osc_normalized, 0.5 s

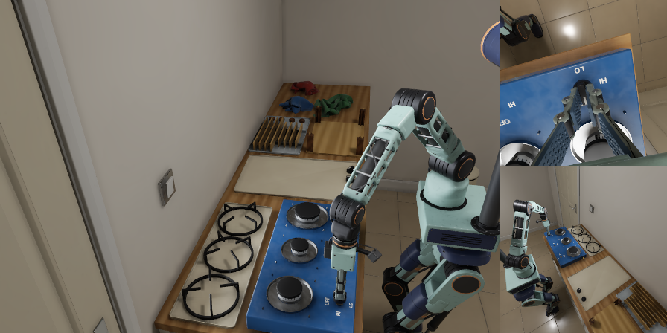R 345 450 971, 0 1 -100, 0 100 1, 11. Base. Camera 339 1294 1886, 24 -82 -51, -97 -25 -5

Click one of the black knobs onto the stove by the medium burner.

[0.000, 0.000, -0.043, 0.000, 0.000, 0.000, 1.00, 0.000, 0.000, 0.000]
